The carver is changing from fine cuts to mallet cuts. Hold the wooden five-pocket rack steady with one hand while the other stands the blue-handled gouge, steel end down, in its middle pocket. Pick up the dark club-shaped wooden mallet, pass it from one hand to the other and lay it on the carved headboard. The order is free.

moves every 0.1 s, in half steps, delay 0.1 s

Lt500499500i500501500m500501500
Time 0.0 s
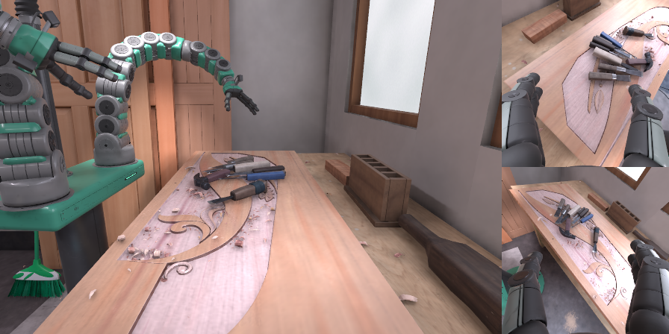C515 R419493408566554552573470439126t500425646i512574647m488574647e332429412 L491518564539570440423489437126t500575645i512426647m488426647e404448610

R514504502502502501500t500506500i500494500m500494500 L502500495502498501500t500494500i500506500m500506500
R536510503504506502500t500512500i500489500m500489500 L506504483503494503500t500488500i500512500m500512500
R558518502505510504500t500511500i500489500m500489500 L506510472502492505500t500488500i500512500m500512500
R579522500506514505500t500509499i500490499m500490499 L508512464504490506500t500490500i500511500m500511500
R595524503506518505500t500507500i500489500m500489500 L512514455505486509500t500493500i500511500m500511500
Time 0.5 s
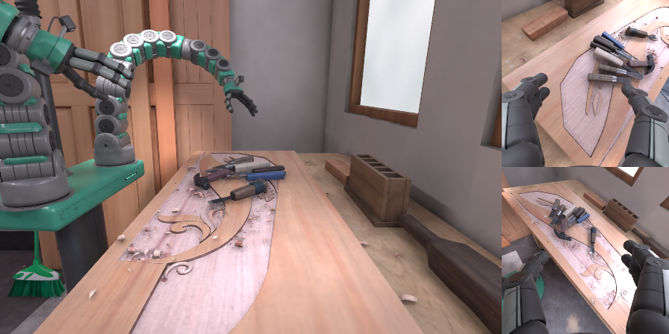C515 R428496408567554551571474434109t500436646i512562647m488562647e337430411 L492520560539572443426488434107t500563646i512439647m488439647e406447607

R604528503506520507500t500506500i500489500m500489500 L514518445506484511500t500495500i500511500m500511500
R606530504507522508500t500506500i500488500m500488500e579508494 L515520439508482512500t500495500i500511500m500511500
R608530503508522506500t500506500i500489500m500489500e582512493 L517520438508480510500t500494500i500511500m500511500
R609530501508522506500t500507500i500489500m500489500e583514491 L516520435507480510500t500493500i500511500m500511500
R608530503508522506500t500508500i500488500m500488500e584516494 L516520435506480511500t500492500i500512500m500512500
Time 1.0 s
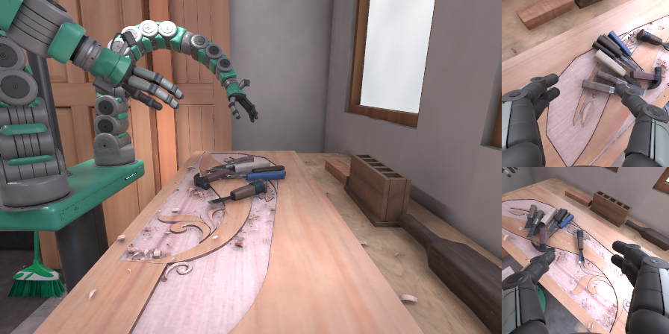C515 R456504410571555543560484422083t500446646i512546647m488546647e357432407 L496525545540580454439486422082t500554646i512455647m488455647e412441588

R608530503508522506500t500509500i500488500m500488500 L516520435508480512500t500491500i500512500m500512500
R609530501508522506500t500509500i500488500m500488500 L516522435508480512500t500491500i500512500m500512500
R608530503508522506500t500509500i500488500m500488500 L516522435508480512500t500491500i500512500m500512500
R609530501506522505500t500509500i500488500m500488500 L518520436506482511500t500491500i500507500m500507500
R610530504506522505500t500511500i500494500m500494500 L517520438506482511500t500489500i500506500m500506500
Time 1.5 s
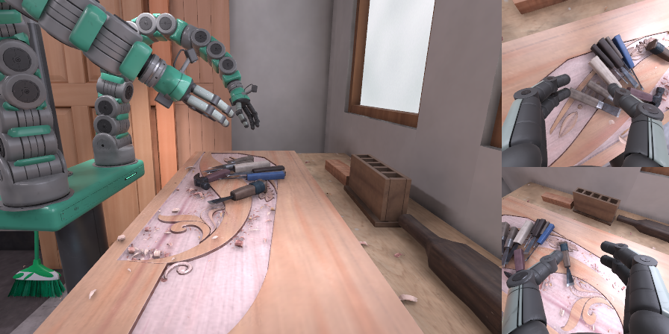C515 R486512410574557535545495411052t500459646i512529647m488529647e382437406 L501531528537587468456486411052t500541646i512472647m488472647e420438562

R608528503506522505500t500512500i500495500m500495500 L518520436506480511500t500488500i500504500m500504500
R610530504509522504500t500512500 L518520436508480512500t500488500
R610526499509522504500t500504499i500495499m500495499e597530528 L517522438508480512500t500492498i500508498m500508498
R609530501508522506500t500512496i500489497m500489497 L518520436507482510500t500497500i500501500m500501500
R611528502506522505500t500502500i500499500m500499500 L517520438506482511500t500498500
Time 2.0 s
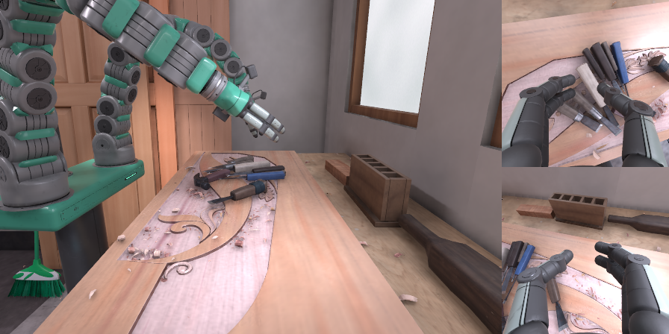C515 R515521411576560526529505404031t500473645i512521646m488521646e409444411 L506536511532593480475488404029t500525645i512479646m488479646e427442535

R609530501509522504500t500509498i500496499m500496499 L520520437506480511500
R609526501509522504500t500499501i500506501m500506501 L518524436508480512500
R608530503508522506500t500499501 L519520434506482511500
R612526504507520503500 L517522438505482513500
R609528505507520503500 L516520439506482511500
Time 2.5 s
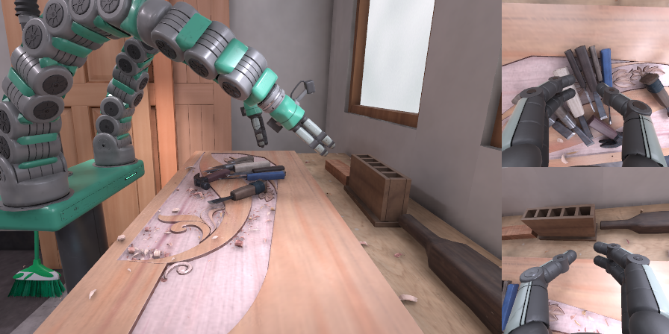C515 R544528412575564516509513401026t500478645i512521646m488521646e435457420 L510542493524597492494493400030t500524646i512477647m488477647e435452516

R605526506509520504500 L517518444507482510500
R599524505510518502500e573572485 L513518451505484509500
R594524505508516501500e574568487 L514514460503488508500
R585522501506514501500e570568496 L513512466501490507500
R566516499504512500500 L507508475502492505500
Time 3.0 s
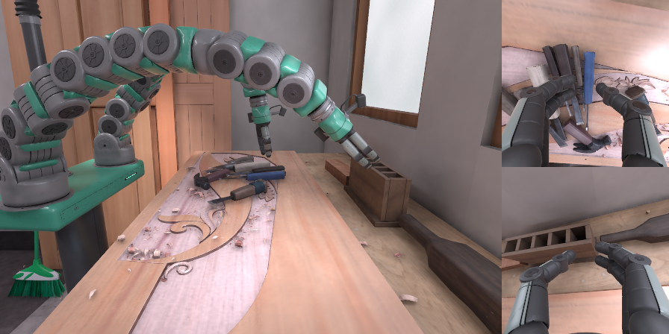C515 R570535413574567509493521402028t500477645i512522646m488522646e456476418 L514546480516599501508499400030t500524646i512477647m488477647e446464509

R543512497504510502500 L506506481500494504500
R521506496
L503500497500500500500
hold
R500500500
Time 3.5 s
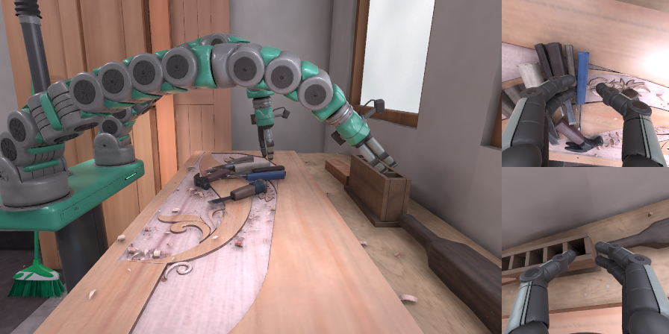C515 R578538413573568506487523403028t500477645i512522646m488522646e465487418 L515548477514599502512500401030t500524646i512477647m488477647e451469508

hold
R500502500 L500502500
R507512499500502496500 L500510500499500506500
R516524498500504491500 L503520499499500513500
R520530500499504493500 L503534499497500516500
R519528502498504495500 L503542497498500519500
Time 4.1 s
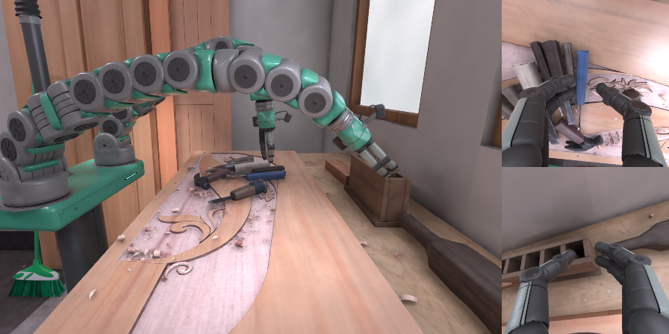C515 R580541412576565505487523404028t500477645i512522646m488522646e465488419 L515551477508600501512500401030t500524646i512477647m488477647e455472509

R519528502 L504544500498500514500
R518526499 L502538501
R518522499 L501528498
R517518501 L500524500
R514520502 L499518497500502500500
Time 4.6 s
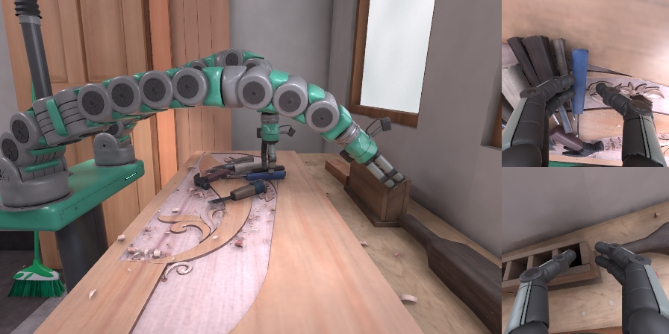C515 R585547412577564503486522404028t500477645i512522646m488522646e469496419 L515560476500600500512500401030t500524646i512477647m488477647e463481510

R513520501 L500512491500504500500
R509510500 L501508483500508500500
L501508478500512500500
R500500500 L502506477500514500500
L504500482500514500500
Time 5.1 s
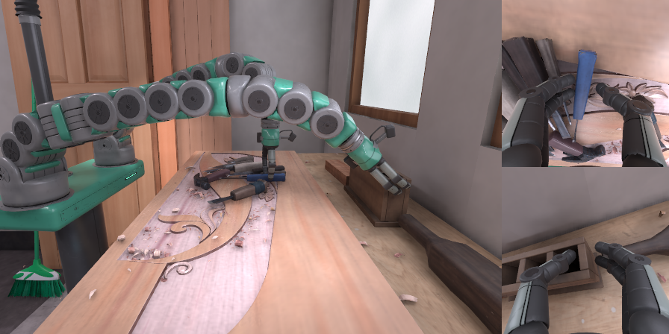C515 R588551413577564503486522404028t500477645i512522646m488522646e471502419 L515563473500600500505500400031t500524646i512477647m488476647e464485508

L502506490500510500500e502502490
L500512500500506500500e495490491
L498512504500504500500e495492496
L501512503
L500506500
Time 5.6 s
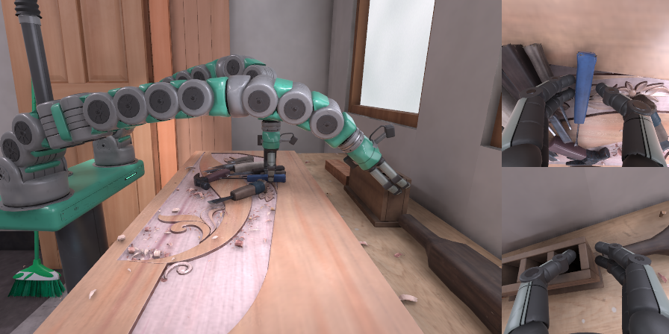C515 R588551413577564503486522404028t500477645i512522646m488522646e471502419 L516565472500600500498500400031t500524646i512477647m488477647e464486507

hold
hold
Rt500502500i500499500m500499500 Lt500497500i500503500m500503500
Rt500505500i500496500m500496500 Lt500494500i500506500m500506500
hold
Rt500505500i500496500m500496500 Lt500494500i500506500m500506500
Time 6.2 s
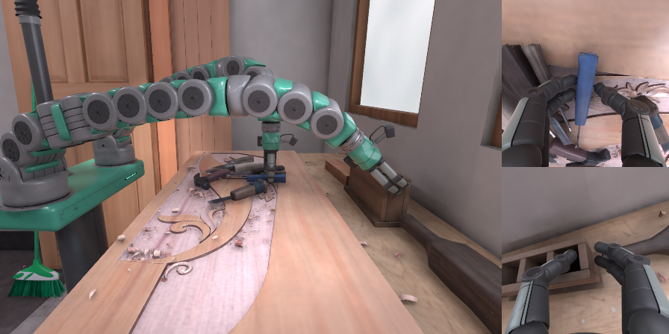C515 R588551413577564503486522404023t500480645i512520646m488520646e471502419 L516566472500600500498500400024t500521646i512480647m488480647e464486506

Rt500505500i500496500m500496500 Lt500499500i500506500m500501500
Rt500505500i500496500m500496500 Lt500498499i500502499m500503499
Rt500505500i500496500m500496500 Lt500494498i500504498m500505498
Rt500499500i500496500m500496500 Lt500490496i500505497m500507497
Ri500496500m500501500 Lt500490496i500506497m500508497
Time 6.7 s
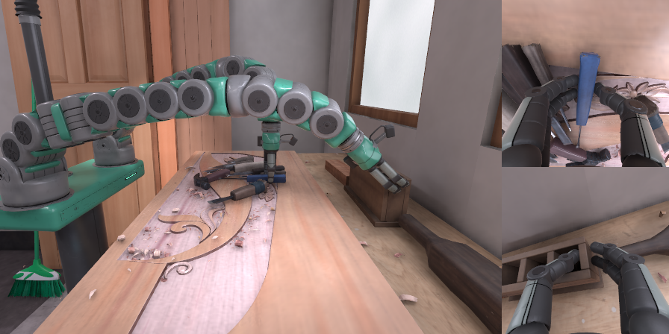C515 R588551413577564503486522404013t500485646i512514646m488516647e471502419 L516566472500600500498500400020t500519646i512483647m488482647e464486506

Ri500496500m500501500 Li500507498
Ri500496501
Rt500501500i500496500
Ri500495500
Ri500497500
Rt500504498i500497498m500497499
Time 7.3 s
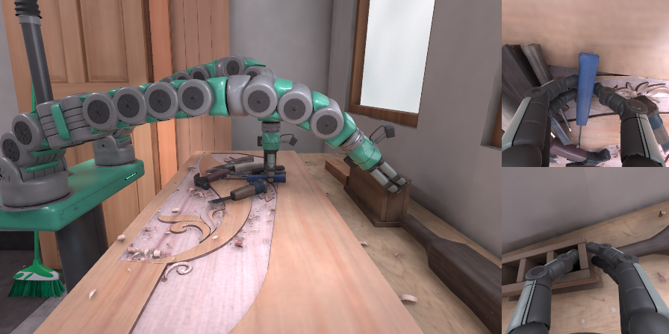C515 R587551413577564503486522404012t500484646i512509647m488516647e471502419 L516566472500600500498500400019t500518645i512483647m488482647e464486506

Rt500507497i500495497m500495498
Rt500509497i500494497m500493498
Rt500508497i500493497
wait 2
L500480500t500489496i500508497m500509497
L502456501t500485494i500511496m500512496
L508428497498502495500i500512496e491460500
L518412495494504489500e484446497
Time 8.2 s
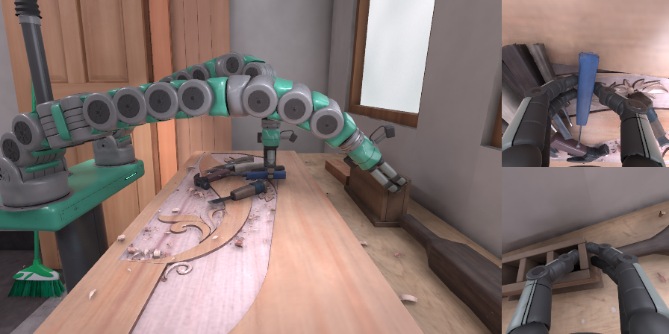C515 R588551413577564503486522404009t500486645i512508646m488514646e471502419 L516561472500600500497500400018t500518645i512483646m488482647e464484507

L532418488491508481500m500512496e479448502
L547436484488510473500
L553448480486512467500
L555450481484514467500
L555448481484514467500
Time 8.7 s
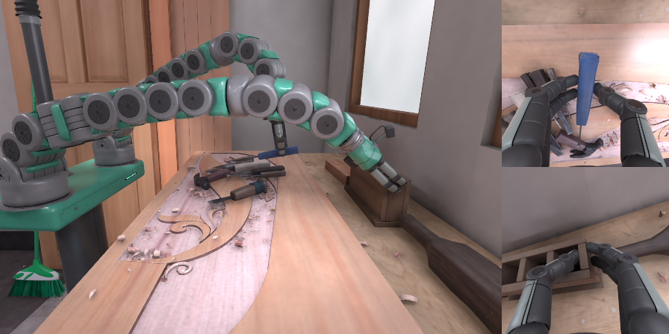C515 R588551413577564503486522404009t500486645i512509646m488514646e471502419 L526542468519598491489493401018t500518645i512483646m488482647e459472508

L556452483484512467500
L557452482483512464500
L557450482483512464500
L556452483485512465500
L557454482483514466500
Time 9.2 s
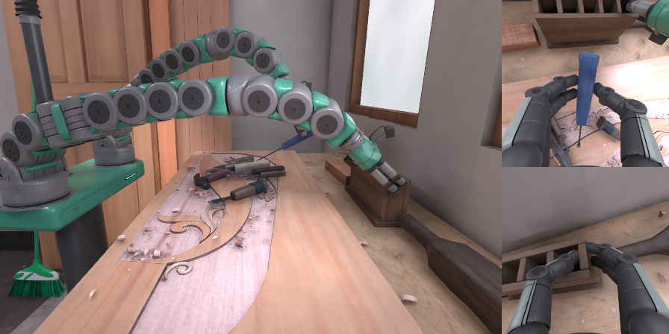C515 R588551413577564503486522404009t500486645i512509646m488514646e471502419 L541528462545585474474485405018t500518645i512483646m488482647e454466511

L557454482483514466500
L558454482485512465500
L558456482485512465500
L557456482483512466500e518526519
L558456482483512466500
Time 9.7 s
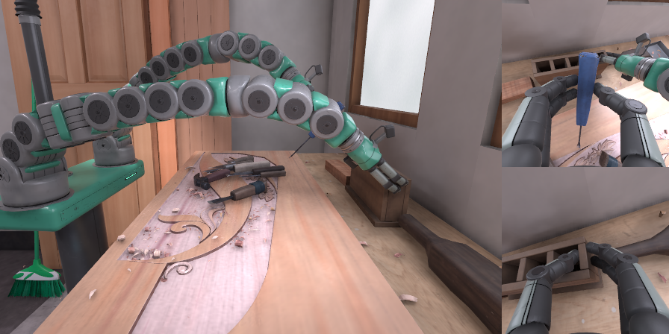C515 R588551413577564503486522404009t500486645i512509646m488514646e471502419 L557514457564564457457483411018t500518645i512483647m488482647e456466515

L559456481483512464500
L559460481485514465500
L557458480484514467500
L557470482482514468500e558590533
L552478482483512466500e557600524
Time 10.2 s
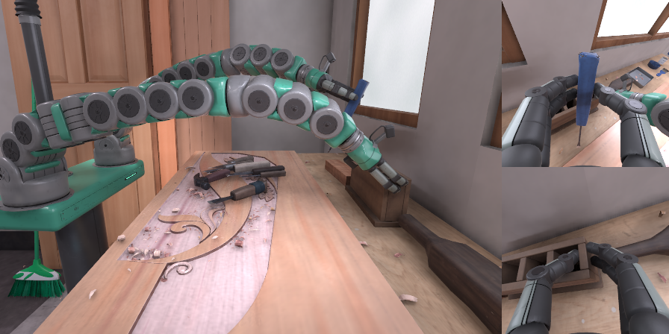C515 R588551413577564503486522404009t500486645i512509646m488514646e471502419 L573502452573536442443487419018t500518645i512483647m488482647e466479521

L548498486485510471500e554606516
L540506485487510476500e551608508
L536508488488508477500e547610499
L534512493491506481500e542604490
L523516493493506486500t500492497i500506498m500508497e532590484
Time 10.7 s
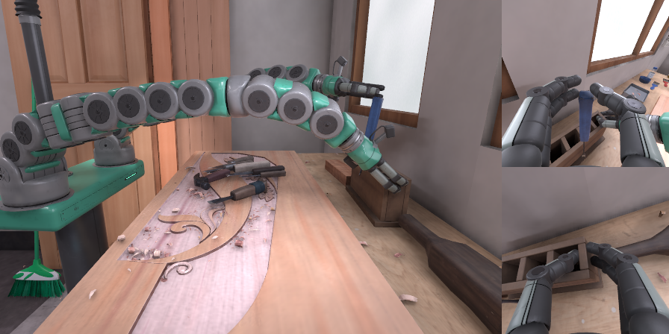C515 R588551413577564503486522404009t500486645i512509646m488514646e471502419 L585499447573510432433493426003t500509642i512490644m488488645e479504524

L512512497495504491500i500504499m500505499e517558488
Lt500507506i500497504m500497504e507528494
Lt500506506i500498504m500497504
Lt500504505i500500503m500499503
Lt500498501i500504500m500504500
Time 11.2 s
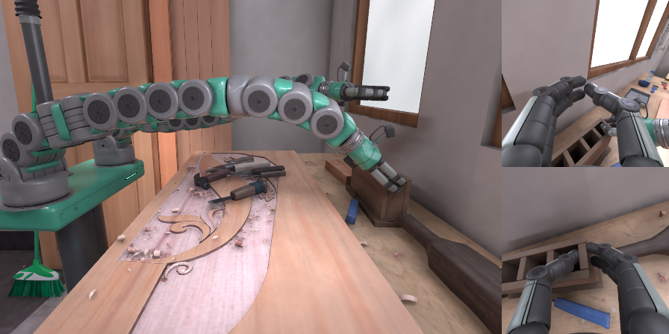C515 R588551413577564503486522404009t500486645i512509646m488514646e471502419 L588500447571503430430495429000t500508644i512492646m488492646e483516522

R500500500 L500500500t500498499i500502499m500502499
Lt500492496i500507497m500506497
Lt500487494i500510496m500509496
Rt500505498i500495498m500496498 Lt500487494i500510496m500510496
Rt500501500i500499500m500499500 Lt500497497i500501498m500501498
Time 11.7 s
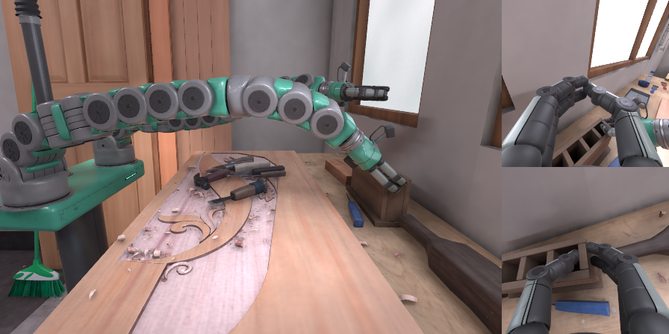C515 R588551413577564503486522404009t500486645i512509646m488514646e471502419 L588500446571503430430495429000t500504644i512497645m488496645e483516522

Rt500499500i500501500m500501500 Lt500511501i500489501m500489501
Rt500499500i500502500m500502500 Lt500519502i500483501m500482502
Rt500498500i500502500m500502500 Li500483501m500483502
Rt500498500i500503500m500503500 Lt500511501i500489501
Rt500494500i500508500m500506500
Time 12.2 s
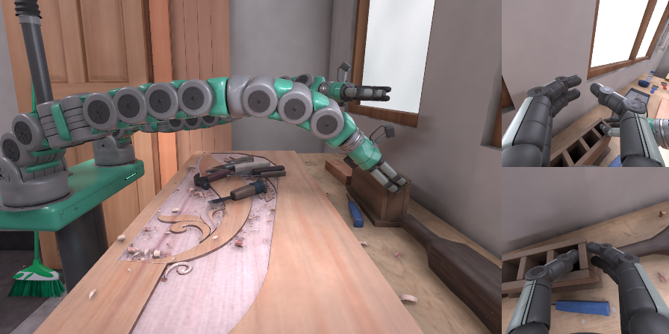C515 R588551413577564503486522404013t500483645i512510647m488516646e471502419 L588500446571503430430495429019t500519645i512484646m488483646e483516522

Rt500495500i500510500m500504500
hold
Li500499500
Rm500501500
hold
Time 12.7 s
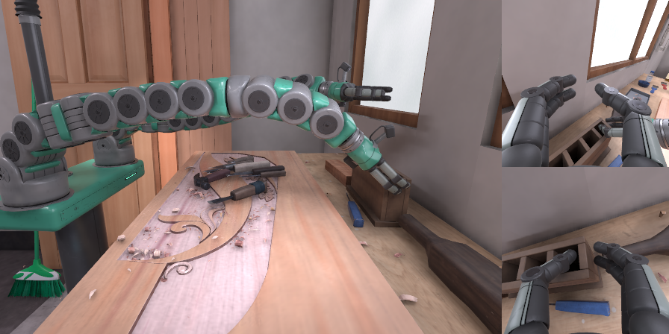C515 R588551413577564503486522404025t500478646i512521647m488520646e471502419 L588500446571503430430495429028t500523645i512478647m488478646e483516522

R497496501
R487482501 L500504504501498503500
R474464499 L499506506
R461448498495496502500 L498508510500496504500
R456452500489490504500t500497500i500503500m500503500 L498508510501496507500
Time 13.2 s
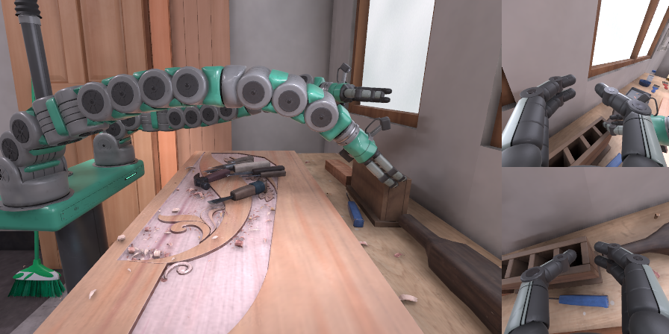C515 R584546413577564503486522403026t500478646i512521647m488521646e469496420 L588502447572505431431494428028t500523645i512478647m488478646e483515523

R466466502481482503500t500491500i500509500m500509500 L496510514503496508500
R477494503474476504500t500486500i500514500m500514500 L496516514503494508500
R483498508472472505500t500483500i500517500m500517500 L498520519502492510500
R484500506473472506500t500482500i500518500m500518500 L496520518503492512500
R484502506473472506500t500482500i500519500m500519500 L496520523503492512500
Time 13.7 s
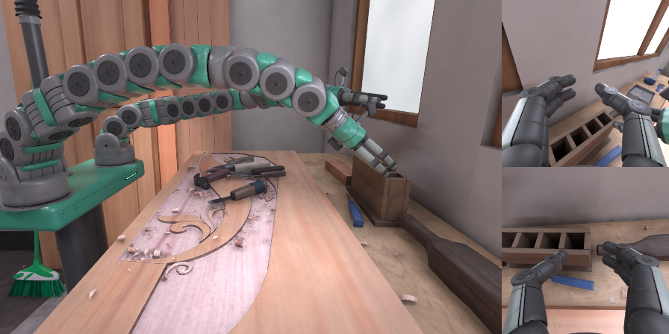C515 R576540414574567504505501400057t500462646i512536647m488536647e462485420 L587506451575512435436490424028t500523645i512478647m488478646e480507526

R481502507472472505500t500481500i500519500m500519500 L495522520503492512500
R482502505472474503500t500482500i500519500m500519500 L496526523504492515500
R482502505472474503500t500481500i500519500m500518500 L495518520505490513500
R482502505473474506500t500483499i500517499m500514500e492504494 L496524523505490513500
R483502508473472506500t500487499i500512499m500512500 L497522521503490512500
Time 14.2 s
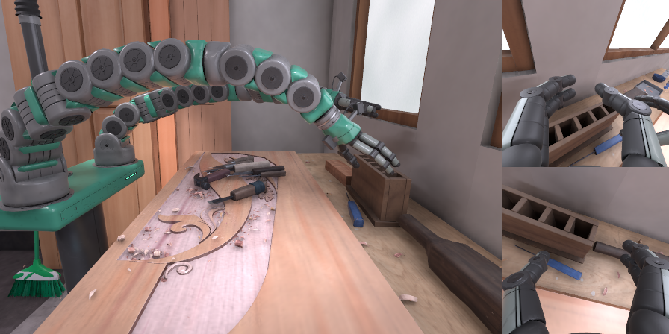C515 R571541415571571504530476408115t500433646i512566647m488565647e460483420 L586512457578522442444486419028t500523645i512478647m488478646e475497526

R484502506472472505500t500494500 L496522523502490514500
R482506505472474505500t500498500m500503500 L496522523502490514500
R481504507473474506500 L497524521505492513500
R482502505473474506500 L497524521505492513500
R484502506473472506500 L495518520503490512500
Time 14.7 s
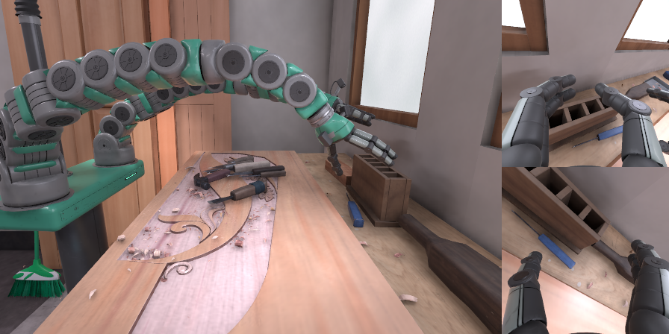C515 R566542417566575503552456427126t500425646i512574646m488574647e457483420 L586519463579533449452481414028t500523645i512478647m488478646e472489523

R484502506474472504500 L495520522503490512500
R485502509474472504500 L496526523505490513500
R486502507473472506500 L496526523504490515500
R486506507473472506500 L495524522504490515500
R487506505474472504500 L496524523503490512500
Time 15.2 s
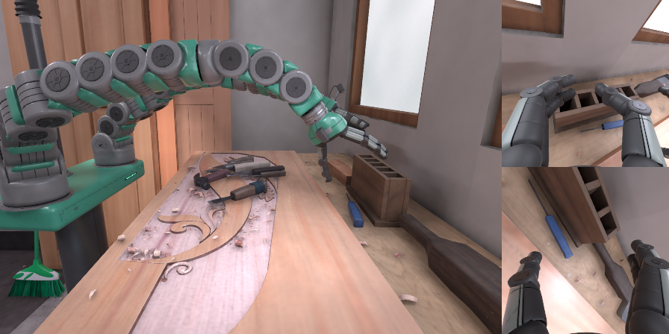C515 R562542419563578500570443456126t500424645i512574646m488574647e455484421 L585525469579544456462478410028t500523645i512478647m488478646e471484521

R490508508474472504500 L499524522503490512500
R490506507475472506500 L497524521503490512500
R490508507475470506500 L496522523503492512500
R492508507475470506500 L496524523505492513500
R494510508477470507500 L497522521503492512500
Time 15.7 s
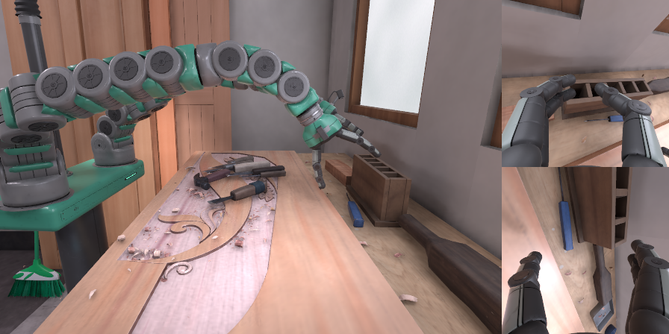C515 R559544421560580498580440491126t500424645i512574646m488574647e454487420 L584531475576554464472477407028t500523645i512478647m488478646e471484520

R495510506477470507500 L499520517503492512500
R495510506477470507500 L499518517504492511500
R497514507477470507500 L499516513503494508500
R498516510479470508500 L499508508500496504500
R500516511479468508500 L499506506500496504500
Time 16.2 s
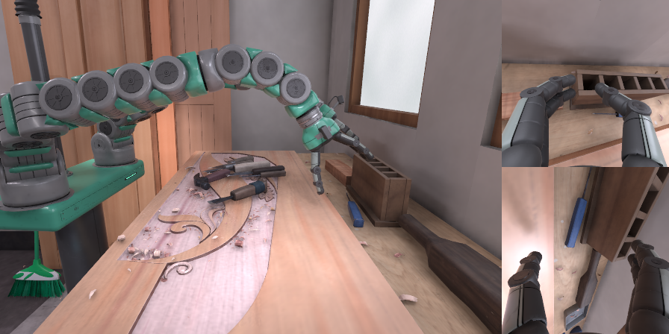C515 R558548423555583496581447526126t500424645i512574646m488574647e456492420 L583537480573562471481477405028t500523645i512478647m488478646e472486520

R502514510479468508500 L499504506
R503516508479468508500 L499504506503498503500
R503520508480470511500
R505520509480470511500 L500502500499500502500
R506516511481468509500
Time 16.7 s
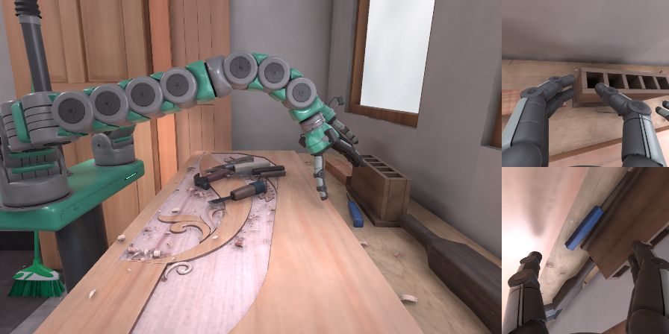C515 R558552425549587495572462558126t500424645i512574646m488574647e460497422 L583538481572564473483478404028t500523645i512478647m488478646e473486519

R505516509481468509500
R502518510481470509500
R503516508481474509500
R503512503486480507500
R502508505491486505500
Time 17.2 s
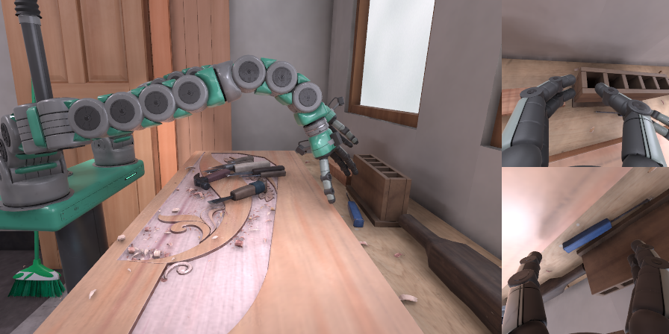C515 R559557427544590493555479581126t500424645i512574646m488574647e465500426 L583538481572564472483477404028t500523645i512478647m488478646e473486520

hold
hold
R500500500498500499500 L500502500
R503506499496494500500 L508512497500500496500
R507512499493488501500 L516522494500500491500
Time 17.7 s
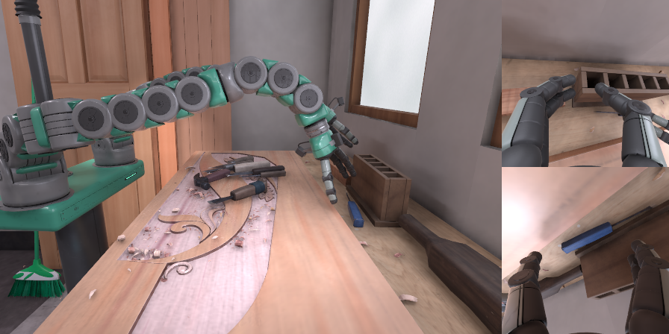C515 R559558428543590492551483584126t500424645i512574646m488574647e466501428 L583539481572563472483477404028t500523645i512478647m488478646e473486520

R512520497490478502500 L519530493499500493500
R516526498488472503500 L519526493
R516530498486468502500 L519526493499500497500
R514530498484468502500 L516526494
R512528497486474502500 L516522494
